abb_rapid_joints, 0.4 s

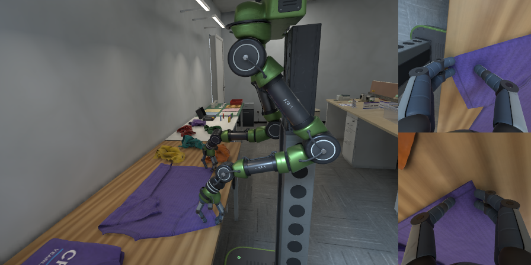R joints 10 -27 112 -16 -47 -155, 343 -287 798, 1 0 -100, -89 46 -1, 34, tips 0 -26 145, 12 25 147, -12 25 146. L joints -4 -44 119 -13 -36 -161, 235 223 798, 0 0 -100, 99 13 0, 34, tips 0 26 145, 12 -25 146, -12 -25 146. Torso joints 698. Base. Camera 53 1010 1411, 25 -93 -27, -97 -24 -6
T_ROB_R: MoveAbsJ [9.6,-26.8,111.6,-15.6,-46.8,-155.5], vmax, fine, tool0;
T_ROB_R: g_MoveTo 34.3;
T_ROB_R: Set_thumb [0.0,-26.3,145.3];
T_ROB_R: Set_index [11.5,25.5,146.5];
T_ROB_R: Set_middle [-11.5,24.8,146.4];
T_ROB_L: MoveAbsJ [-4.4,-44.5,119.3,-12.8,-35.9,-160.6], vmax, fine, tool0;
T_ROB_L: g_MoveTo 34.2;
T_ROB_L: Set_thumb [0.0,26.3,145.2];
T_ROB_L: Set_index [11.5,-25.4,146.2];
T_ROB_L: Set_middle [-11.5,-24.6,146.0];
Set_torso [698.4];
Set_base [0.0,0.0,0.0];

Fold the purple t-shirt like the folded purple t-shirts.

T_ROB_R: MoveAbsJ [9.7,-26.3,111.1,-15.5,-46.8,-155.6], vmax, fine, tool0;
T_ROB_R: g_MoveTo 25.3;
T_ROB_R: Set_thumb [0.0,-22.3,145.2];
T_ROB_R: Set_index [11.5,20.3,146.5];
T_ROB_R: Set_middle [-11.5,20.8,146.4];
T_ROB_L: MoveAbsJ [-4.2,-43.9,119.0,-12.6,-36.2,-160.9], vmax, fine, tool0;
T_ROB_L: g_MoveTo 26.0;
T_ROB_L: Set_thumb [0.0,22.3,145.1];
T_ROB_L: Set_index [11.5,-21.4,146.2];
T_ROB_L: Set_middle [-11.5,-20.7,146.2];
Set_base [-0.1,0.1,0.0];
